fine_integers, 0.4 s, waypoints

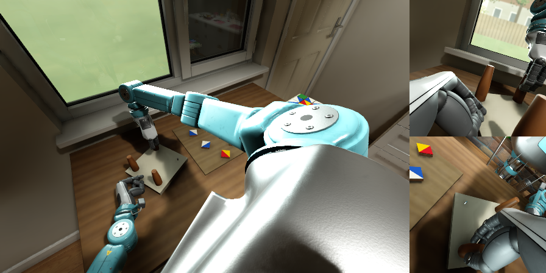R 542 -346 863, 24 -17 -96, -79 53 -29, 18, tips 16 30 124, 21 62 124, 4 65 125. L 484 -202 811, 17 -87 -46, -98 -11 -16, 0, tips 21 -44 80, 17 -49 125, 6 -43 74. Base. Head -57 47. Camera 102 -67 1383, 37 -58 -73, -84 -54 0
54201,-34576,86300,-13990,26314,-3977,1842,1649,3025,12390,2111,6245,12380,380,6489,12452,48417,-20173,81095,16225,-15967,11476,0,2088,-4421,8039,1697,-4908,12490,622,-4331,7425,0,0,0,-10032,8127

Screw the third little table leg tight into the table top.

54317,-34386,86082,-728,31070,-4664,386,1669,4666,11888,2077,5666,12203,403,5997,12317,48619,-19964,80071,16402,-16000,11302,0,2155,-4474,8070,1316,-6336,12667,623,-4331,7415,-8,-6,-2,-10027,8127
